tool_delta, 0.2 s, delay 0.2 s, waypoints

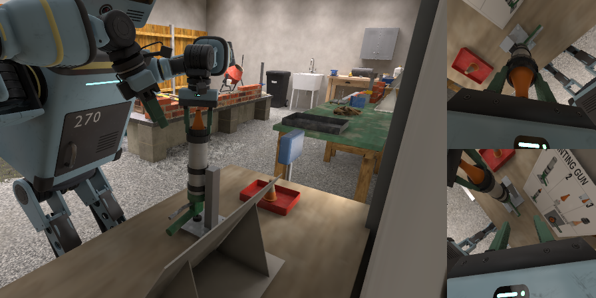R -149 158 646, 37 90 22, 51 1 -86, 50. L -68 225 812, -1 100 -1, -100 0 6, 55. Base. Camera 558, 1 33 94, 100 -4 0

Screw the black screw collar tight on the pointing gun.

R501499500500499500500 L499499499500500610491 B499500500
